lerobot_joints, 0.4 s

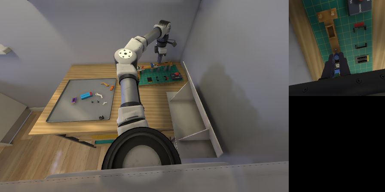R joints -14 99 93 55 81 93 44, 889 -157 123, 0 0 -100, -100 -9 0, 12. Torso joints 639. Base. Head -3 54. Camera 242 -4 571, 58 -3 -81, -6 -100 0
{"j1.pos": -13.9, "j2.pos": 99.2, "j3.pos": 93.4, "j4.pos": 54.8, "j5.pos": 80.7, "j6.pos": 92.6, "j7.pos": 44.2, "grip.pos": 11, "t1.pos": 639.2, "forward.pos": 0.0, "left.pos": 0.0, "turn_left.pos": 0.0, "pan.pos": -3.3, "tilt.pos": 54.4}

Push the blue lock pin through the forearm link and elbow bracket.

{"j1.pos": -13.6, "j2.pos": 98.1, "j3.pos": 93.9, "j4.pos": 54.1, "j5.pos": 81.0, "j6.pos": 91.9, "j7.pos": 44.6, "grip.pos": 0, "t1.pos": 639.0, "forward.pos": 0.0, "left.pos": 0.1, "turn_left.pos": 0.0, "pan.pos": -3.4, "tilt.pos": 54.3}
